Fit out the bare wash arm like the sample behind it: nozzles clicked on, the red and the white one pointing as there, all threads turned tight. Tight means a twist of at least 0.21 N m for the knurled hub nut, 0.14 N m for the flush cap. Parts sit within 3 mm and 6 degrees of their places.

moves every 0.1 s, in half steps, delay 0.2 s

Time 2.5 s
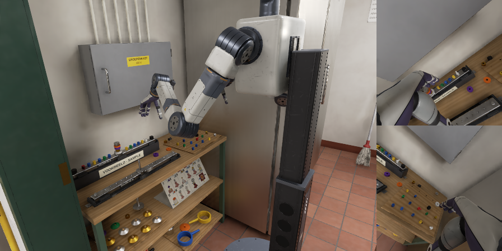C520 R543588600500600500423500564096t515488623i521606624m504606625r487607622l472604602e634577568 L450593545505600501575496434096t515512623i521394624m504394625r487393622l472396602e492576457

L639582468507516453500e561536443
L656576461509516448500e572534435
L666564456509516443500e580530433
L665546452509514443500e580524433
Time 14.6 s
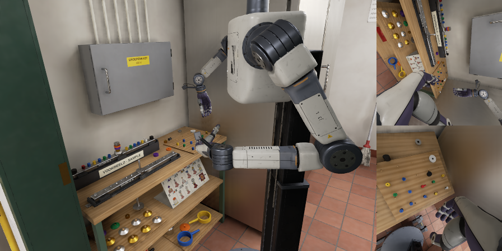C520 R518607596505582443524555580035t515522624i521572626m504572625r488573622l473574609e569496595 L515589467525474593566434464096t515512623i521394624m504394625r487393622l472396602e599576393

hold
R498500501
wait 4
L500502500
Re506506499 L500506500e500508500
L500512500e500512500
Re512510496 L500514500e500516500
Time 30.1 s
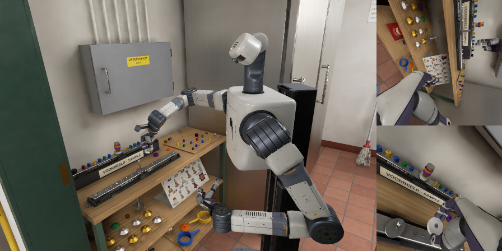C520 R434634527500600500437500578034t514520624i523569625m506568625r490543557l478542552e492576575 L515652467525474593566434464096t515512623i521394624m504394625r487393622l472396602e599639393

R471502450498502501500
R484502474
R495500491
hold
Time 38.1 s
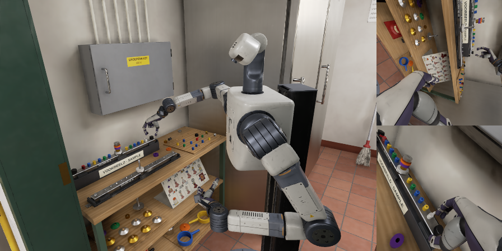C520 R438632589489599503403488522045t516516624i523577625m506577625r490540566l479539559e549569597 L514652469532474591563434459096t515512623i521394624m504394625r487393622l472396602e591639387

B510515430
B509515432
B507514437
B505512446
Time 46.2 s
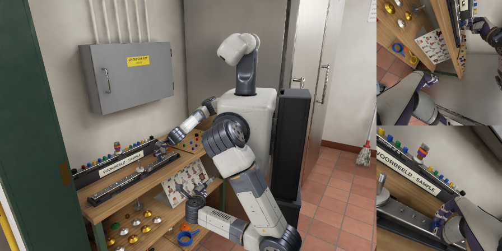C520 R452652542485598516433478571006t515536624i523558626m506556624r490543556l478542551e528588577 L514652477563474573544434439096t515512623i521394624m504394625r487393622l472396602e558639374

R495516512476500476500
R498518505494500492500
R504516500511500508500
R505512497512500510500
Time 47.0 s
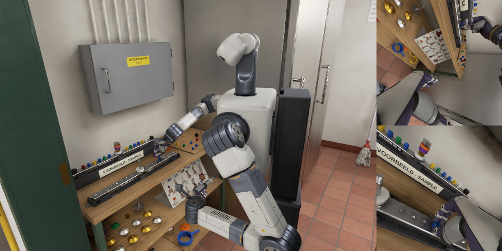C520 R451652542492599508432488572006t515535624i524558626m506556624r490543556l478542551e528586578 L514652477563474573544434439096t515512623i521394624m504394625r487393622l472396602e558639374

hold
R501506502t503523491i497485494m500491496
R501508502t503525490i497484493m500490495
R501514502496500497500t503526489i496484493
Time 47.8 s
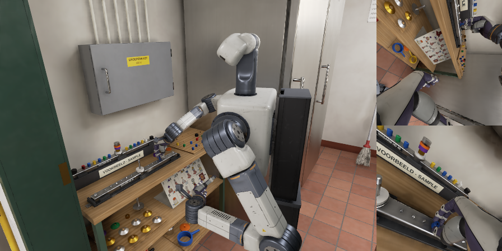C520 R451652542495600504432494573006t515535624i523557625m506556625r490543556l478542551e529585579 L514652477563474573544434439096t515512623i521394624m504394625r487393622l472396602e558639374

R507528496512500510500
R509528495517500516500
R509528495516500514500
R504522500504500500500
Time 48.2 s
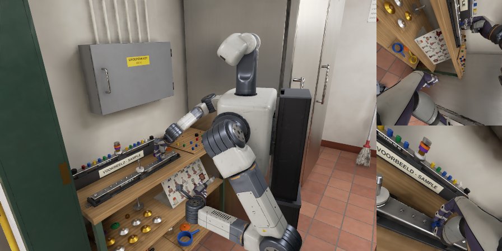C520 R452653542489599511432485572005t515536624i524558626m506556625r490543556l478542551e528587578 L514652477563474573544434439096t515512623i521394624m504394625r487393622l472396602e558639374

R500520504492500489500
R498514505489500488500
R500508504
R499504503
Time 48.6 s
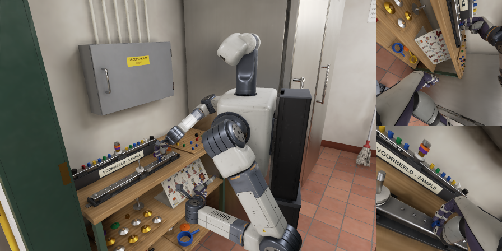C520 R452653542490599510432486572005t515537623i524558626m506557625r490543556l478542551e528587578 L514652477563474573544434439096t515512623i521394624m504394625r487393622l472396602e558639374

R499500503
R499500503
hold
R501500502
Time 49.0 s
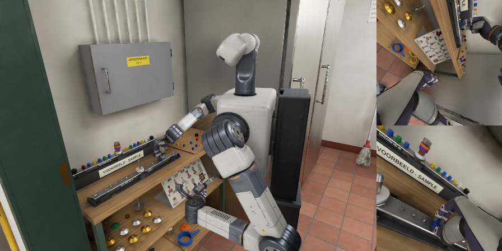C520 R452653542492599509432488572005t515537624i524558626m506556625r490543556l478542551e528586578 L514652477563474573544434439096t515512623i521394624m504394625r487393622l472396602e558639374

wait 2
Rt501513495i498492497m500494497
Rt500501500i500499500m500499500
R499502498t500498500i500502500m500502500
Rt500496500i500504500m500504500
Rt500490500i500511499m500511500r500499502l500499501
Rt500487500i500514498m500515499r500496504l501498505
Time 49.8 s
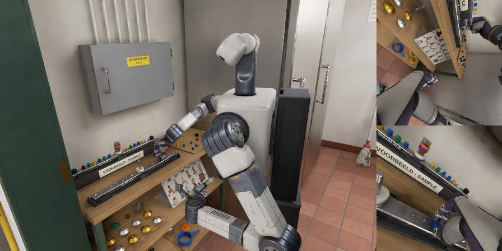C520 R452653542492599509432488572011t515534624i524561626m506559625r490543556l478542551e528586578 L514652477563474573544434439096t515512623i521394624m504394625r487393622l472396602e558639374

Rt500492500i499508499m500510499r500499505l500499504
Ri499502500m500503500r500499503l501498504
Rr500501504l500499504
Rl501499504
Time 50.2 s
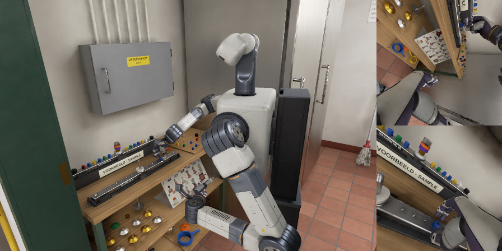C520 R452653542492599509432488572034t515523624i524572625m506572625r490541561l478540555e528586578 L514652477563474573544434439096t515512623i521394624m504394625r487393622l472396602e558639374

Ri500499500r500501503
Rr500500502
R500498500l500500501
R500496500r500499501
R498486501r500499501
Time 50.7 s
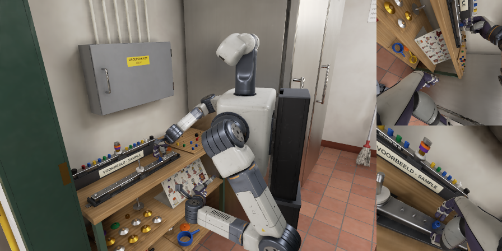C520 R451653542492599509432488572032t515523624i523571625m506571625r490541565l479539559e528586578 L514652477563474573544434439096t515512623i521394624m504394625r487393622l472396602e558639374

R498470501
R507464510
R525474525
R547486547
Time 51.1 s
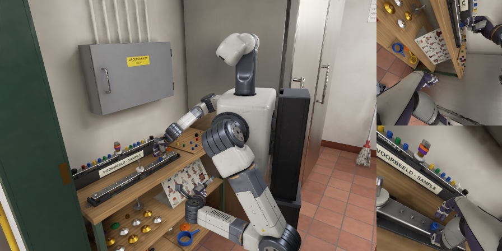C520 R451649542492599509432488572032t515523624i523570625m506571625r490540566l479539560e529584579 L514652477563474573544434439096t515512623i521394624m504394625r487393622l472396602e558639374

R565488568
R578488579
R581488582
R581490582
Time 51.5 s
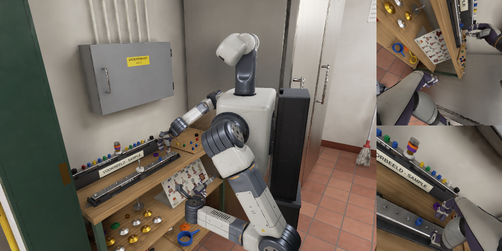C520 R462645553492599509432488572032t515523624i523570625m506571625r490540566l479539560e546580586 L514652477563474573544434439096t515512623i521394624m504394625r487393622l472396602e558639374

R579494583
R582496583
R582498583
R582498583
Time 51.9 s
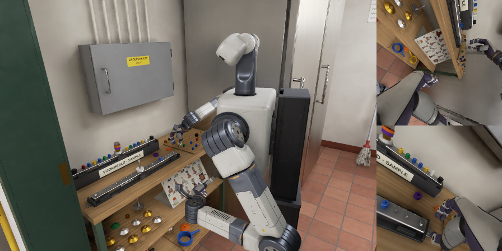C520 R478643570492599509432488572032t515523624i523570625m506571625r490540566l479539560e572575588 L514652477563474573544434439096t515512623i521394624m504394625r487393622l472396602e558639374

R579500583
R579504583
R579506583
R582506583
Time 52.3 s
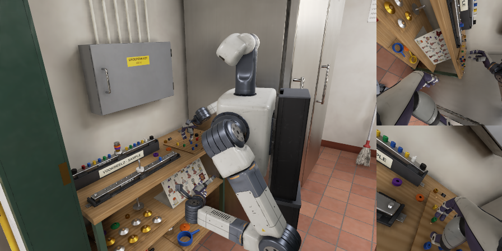C520 R495643588492599509432488572032t515523624i523570625m506571625r490540566l479539560e595569583 L514652477563474573544434439096t515512623i521394624m504394625r487393622l472396602e558639374

R581508582e570486466
R582512583e560488464
R579514583e550488470
R579514583
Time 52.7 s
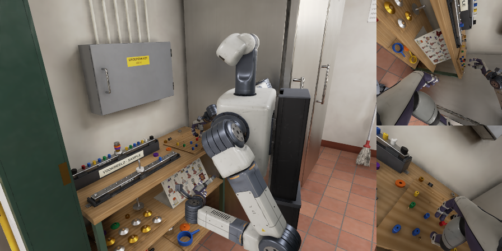C520 R512645605492599509432488572032t515523624i523570625m506571625r490540566l479539560e610566576 L514652477563474573544434439096t515512623i521394624m504394625r487393622l472396602e558639374

R578516581
R578518579
R572518573
R563516564
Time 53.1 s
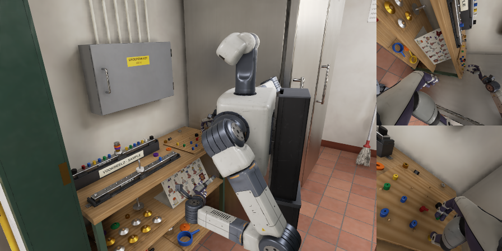C520 R528648622492599509432488572032t515523624i523570625m506571625r490540566l479539560e616562572 L514652477563474573544434439096t515512623i521394624m504394625r487393622l472396602e558638374

R549514551
R532510535e491492505
R517506520e495498503
R509502509e498500501
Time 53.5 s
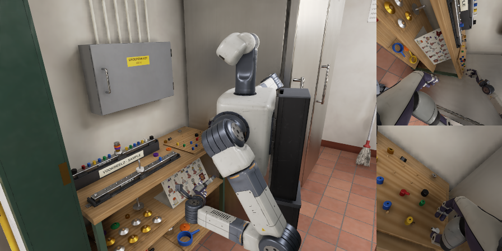C520 R540651634492599509432488572032t515523624i523570625m506571625r490540566l479539560e614558573 L514652477563474573544434439096t515512623i521394624m504394625r487393622l472396602e558639374

hold
hold
hold
R498518501499504498500t500503500i500495500m500496500
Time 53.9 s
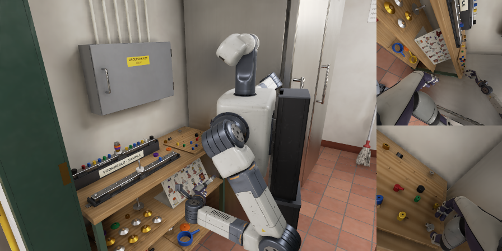C520 R542652636492599509432488572032t515523624i523570625m506571625r490540566l479539560e614558573 L514652477563474573544434439096t515512623i521394624m504394625r487393622l472396602e558639374

R498532501499508498500
R496532502500510500500t500503500i500495500m500495500
R499520503500510500500t500503500i500495500m500495500
R500510500i500495500m500495500
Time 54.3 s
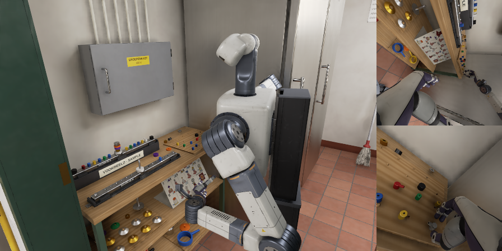C520 R542657636493599509435488575025t515526624i523566625m506566625r490540566l479539560e614563574 L514652477563474573544434439096t515512623i521394624m504394625r487393622l472396602e558639374

R502504499500502500500t500503500i500495500m500495500
R500502500t500503500i500495500m501495500
Rt500503500i500495500m501495500
Rt500503500i500495500m500495500
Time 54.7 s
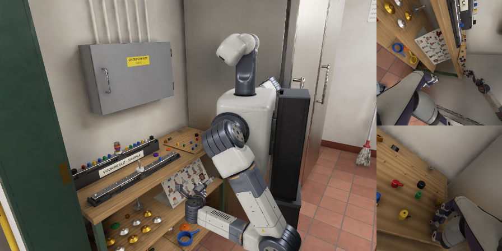C520 R542658636493599509437488577016t515529624i523560625m506560625r490540566l479539560e614564574 L514652477563474573544434439096t515512623i521394624m504394625r487393622l472396602e558639374

Rt500504501i500499500m500495500
Rm500495500
Rt500502499i500496499m500499499
Rt501507497i499493498m499497497r500500498l500501498
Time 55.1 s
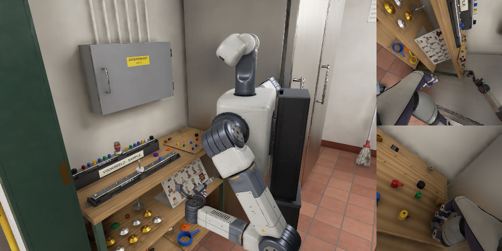C520 R542658636493599509437488577010t515531625i524558626m507556626r490540566l479539560e614564574 L514652477563474573544434439096t515512623i521394624m504394625r487393622l472396602e558639374

Rt501509497i499493498m499496497r500500497l501500497
Rt501510497i498493498m500494498r500500497l501501497
Rr500500497l501501497
Rm500496499r500500497
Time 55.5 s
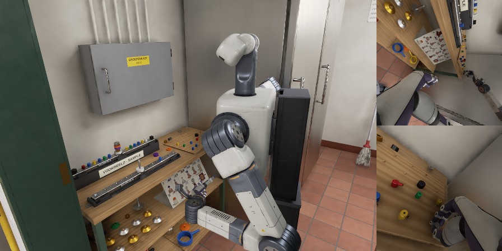C520 R542658636493599509437488577008t515532624i524556626m506555625r490540563l479539557e614564574 L514652477563474573544434439096t515512623i521394624m504394625r487393622l472396602e558639374

R500494500r500500497l500500498
R499482498i499492497r500500497l500500498
R495472494500504500500t501510497m499495497l500500498
R484468483500510500500r500501497l500501498
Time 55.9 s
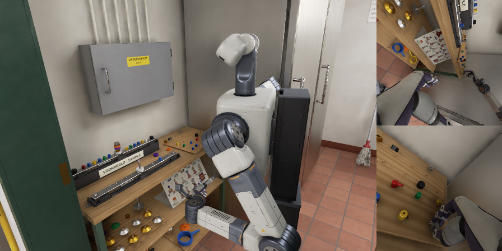C520 R542657636493599509437488577008t515532624i524556626m506555625r490540560l479540554e614563573 L514652477563474573544434439096t515512623i521394624m504394625r487393622l472396602e558639374

R466468466500518500500t501511497l500501498
R444472446500528500500m500496499
R431476432500538500500t501512497r499501499l500501499
R427480430500540500500t501513496i497492497m500496498
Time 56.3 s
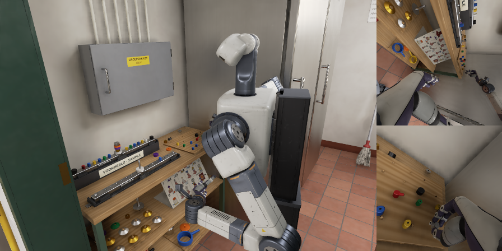C520 R535650630494599510447489584007t515532624i525555626m506554625r490541557l478541552e616565572 L514652477563474573544434439096t515512623i521394624m504394625r487393622l472396602e558639374

R426484428500540500500t502514496m500495497r500502499
R429488429500540500500
R429488429500540500500
R426488428499542498500
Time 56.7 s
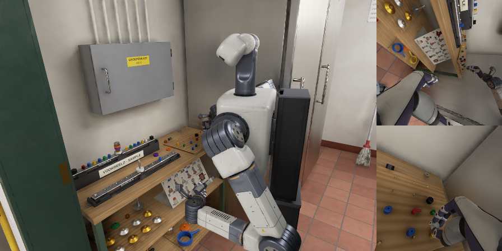C520 R521647615496599512473488596007t515532624i524555626m506554625r490543556l478542551e605568579 L514652477563474573544434439096t515512623i521394624m504394625r487393622l472396602e558639374

R427490430499540498500
R429492429499540498500e370508536
R429492429499540498500
R427492430502540499500
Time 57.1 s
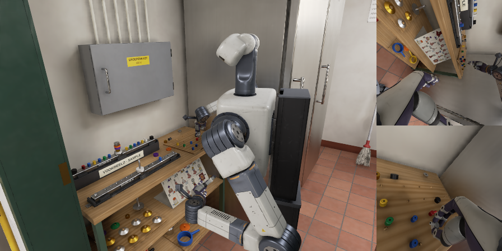C520 R506645600500599512502488599007t515532624i524555626m506554625r490543556l478542551e582571587 L514652477563474573544434439096t515512623i521394624m504394625r487393622l472396602e558639374

R429498429499542498500
R428500427499542498500
R428500427499540498500e365510478
R429502429500538500500e369490469
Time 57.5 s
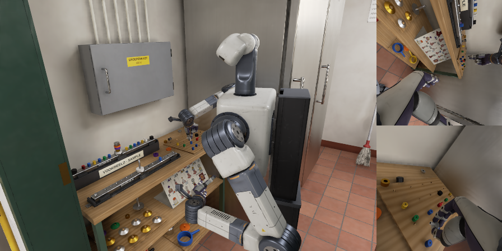C520 R491643585504599511531488594007t515532624i524555626m506554625r490543556l478542551e553574588 L514652477563474573544434439096t515512623i521394624m504394625r487393622l472396602e558639374

R427504430500540500500e370474459
R427506430500540500500t501514496m500496499e374470449
R429506429500540500500e380470439
R429508429498540501500e388470428 Le502502499
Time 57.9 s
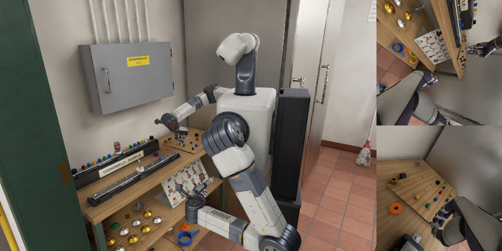C520 R477644570507599510556488582007t515532624i524555626m506554625r490543556l478542551e526570579 L514652477563474573544434439096t515512623i521394624m504394625r487393622l472396602e558639374

R434508435498536501500e404476428
R445508447500530500500e423486434
R463506463500522500500e451494453
R476504476498514501500
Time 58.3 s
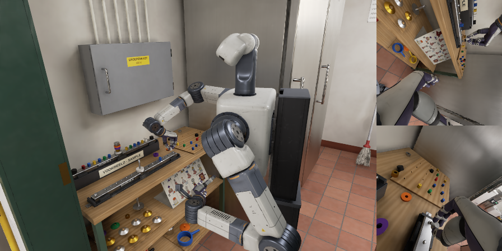C520 R463646557509599508575487565007t515533624i524555626m506554625r490543556l478542551e506566565 L514652477563474573544434439096t515512623i521394624m504394625r487393622l472396602e558639374

R489502488
R497502495500502500500
R500500500
hold
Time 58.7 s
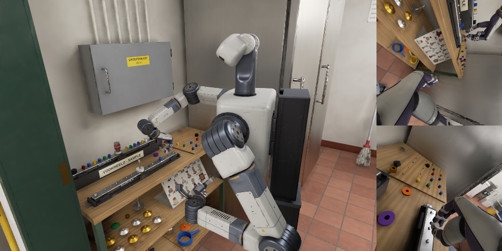C520 R460647553510599507579488560007t515533624i524555626m506554625r490543556l478542551e502566561 L514652477563474573544434439096t515512623i521394624m504394625r487393622l472396602e558639374

hold
R502514504t502519493i498489495m499493496
R504524507500498500500t502520493i498488495m499492496
R503524505
R501516502500498500500
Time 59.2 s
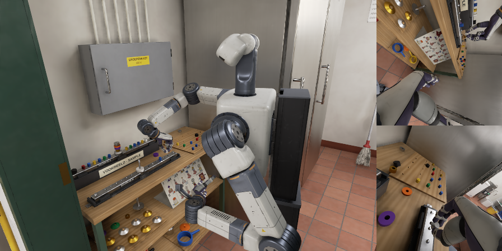C520 R460648554510599507579488560006t515533624i524555625m506554625r490543556l478542551e502567561 L514652477563474573544434439096t515512623i521394624m504394625r487393622l472396602e558639374

R500512500
R499508498
R501508497
hold
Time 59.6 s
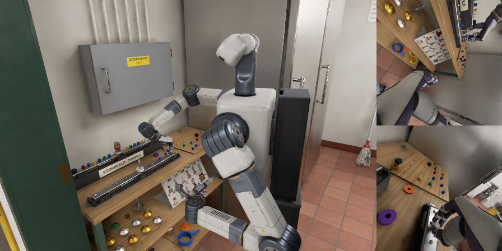C520 R461651554510599508578488561006t514533624i525555625m506554625r490543556l478542551e502569561 L514652477563474573544434439096t515512623i521394624m504394625r487393622l472396602e558639374

R500506500
hold
hold
R500506500498506501500t504519493i496488495
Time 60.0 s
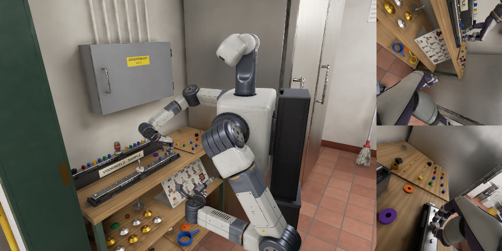C520 R461651554510599508578488561006t514533624i525555625m506554625r490543556l478542551e502569561 L514652477563474573544434439096t515512623i521394624m504394625r487393622l472396602e558639374

R501506502498512501500
R502508504494510505500
R505510504490504512500
R506512503490502515500
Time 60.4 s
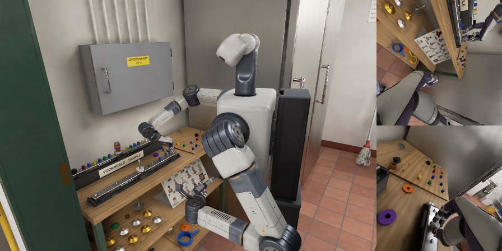C520 R461652554509599506581489557006t515533624i524555625m506554625r490543556l478542551e503569562 L514652477563474573544434439096t515512623i521394624m504394625r487393622l472396602e558639374

R506514503491500514500
R500516500501500497500
R494518497514500479500
R489518492521500467500
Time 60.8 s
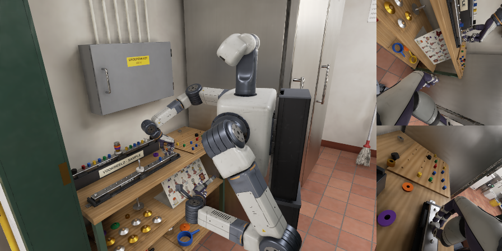C520 R461652554500600501582500557006t515533624i524555625m505553625r490543556l478542551e506568565 L514652477563474573544434439096t515512623i521394624m504394625r487393622l472396602e558639374

R490518494518500470500
R497518499505500493500
R506516503489500517500
R511516508481500528500
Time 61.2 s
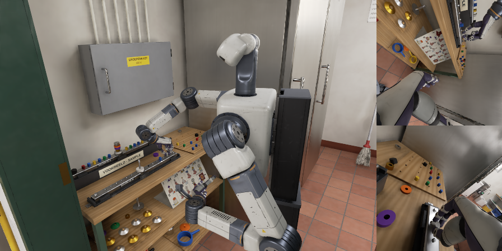C520 R460653553518597513580478555006t515534623i524556626m505554625r490543556l478542551e498572556 L514652477563474573544434439096t515512623i521394624m504394625r487393622l472396602e558639374

R511516508481500524500
R504516503494500505500
R497514499507500487500
R495510498510500484500
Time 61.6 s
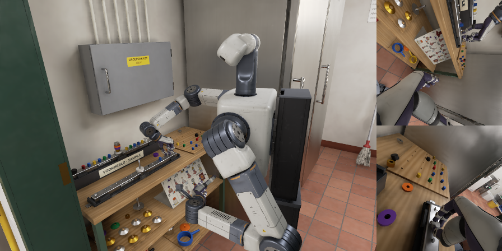C520 R461653554503600502582497556006t515533623i524556625m505553624r490543556l478542551e505570564 L514652477563474573544434439096t515512623i521394624m504394625r487393622l472396602e558639374

R497504499
R499500503
R501498502
R501498502
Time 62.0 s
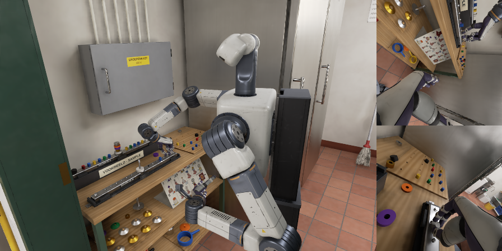C520 R461653554510599507582488556006t515534623i524556626m505554625r490543556l478542551e502571561 L514652477563474573544434439096t515512623i521394624m504394625r487393622l472396602e558639374

hold
R500498500t501519494i497486495m500494497
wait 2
R502506499t502522492i497485494m500492496
R503514501t502522491i497485493
